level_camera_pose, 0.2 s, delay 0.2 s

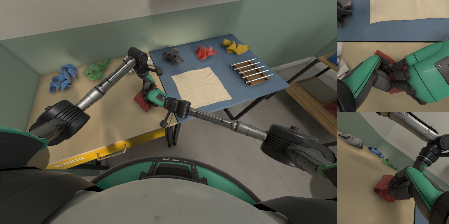R -112 507 336, -49 81 33, -66 -59 47, 5, tips 15 37 125, 21 57 126, 5 57 126, -13 58 122, -28 59 109. L -126 507 376, -31 81 -50, -42 -58 -69, 22, tips 15 -28 124, 21 -65 125, 4 -65 125, -12 -64 122, -27 -66 109. Base. Head 5 57. Camera 1321, -1 88 47, 100 1 0
R472627334451581533434441547005t500500500i500500500m500500500r500500500l500500500 L469627344469581450458442431022t500500500i500500500m500500500r500500500l500500500 B500500500 E500500

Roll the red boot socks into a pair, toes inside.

Rm499501500r500500499 L470626346478590462453456423031t500505500i500494500m500494500r500494500l500493500 E499500
